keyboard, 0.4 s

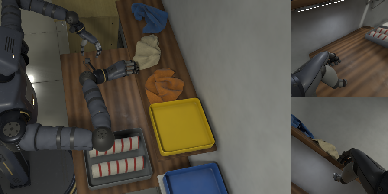R 76 1194 909, 71 64 31, 59 -77 25, 41, tips 15 19 124, 21 75 126, 4 75 125, -13 75 122, -28 77 109. L -143 1386 1145, -2 90 -43, -100 -1 3, 60, tips 15 -9 125, 21 -84 125, 4 -85 125, -13 -86 121, -28 -87 109. Base. Camera 2424, 10 84 54, 99 -12 0

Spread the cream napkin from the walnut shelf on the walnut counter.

R> d6 r4 w2 z6 thumb 0 -3 0 index 0 4 -1 middle -1 6 0 ring 0 4 0 little 0 3 0
